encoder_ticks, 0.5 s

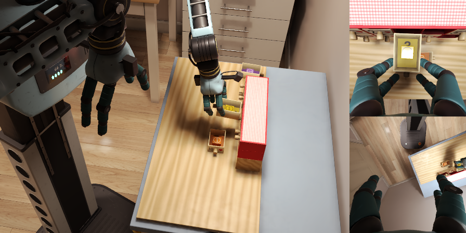R joints 132 37 -93 113 130 -98 -13, 336 -93 1312, 0 0 -100, 0 100 0, 112, tips 19 -66 131, 19 66 131, -19 66 131, -19 -66 131. L joints 43 84 -78 130 -131 65 -11, 353 324 938, 21 9 -97, 38 -93 0, 46, tips 18 29 132, 19 -33 132, -19 -26 130, -19 26 130. Torso joints 830. Base. Camera 718 -492 1873, -36 56 -74, 85 53 -1
3546,2475,994,3330,3521,934,1903,112,19,-66,131,19,66,131,-19,66,131,-19,-66,131,2539,3000,1162,3531,553,2786,1927,46,18,29,132,19,-33,132,-19,-26,130,-19,26,130,830,0,0,2048

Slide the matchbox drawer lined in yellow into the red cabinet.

3546,2474,994,3330,3521,934,1903,112,19,-66,131,19,66,131,-19,66,131,-19,-66,131,2531,2982,1158,3533,486,2802,1984,30,18,22,130,19,-21,129,-19,-21,130,-19,21,130,830,0,0,2048
